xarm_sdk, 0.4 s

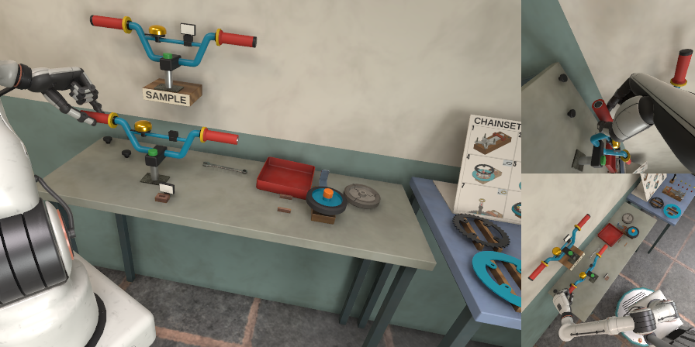R 490 511 974, 45 -50 -74, 88 41 26, 13, tips 23 42 177, 22 88 178, 9 64 89, -14 61 80, -31 59 72. Base. Camera -28 -402 1377, 74 43 -52, 55 -83 10
arm.set_servo_cartesian([489.7, 511.3, 973.9, 161.0, 38.1, 102.9])
arm.set_gripper_position(80)
arm.move_thumb(23.1, 41.8, 176.6)
arm.move_index(22.3, 87.7, 178.0)
arm.move_middle(9.2, 64.2, 88.5)
arm.move_ring(-14.0, 61.3, 79.5)
arm.move_little(-30.9, 58.9, 72.3)
base.move(0.0, 0.0, 0.0)

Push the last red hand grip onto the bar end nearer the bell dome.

arm.set_servo_cartesian([489.1, 513.1, 973.4, 160.7, 38.2, 102.6])
arm.set_gripper_position(0)
arm.move_thumb(24.1, 60.7, 171.6)
arm.move_index(25.0, 68.3, 172.0)
arm.move_middle(9.1, 64.2, 88.4)
arm.move_ring(-14.2, 61.0, 79.6)
arm.move_little(-30.2, 58.9, 72.9)
base.move(-0.2, 0.3, 0.1)
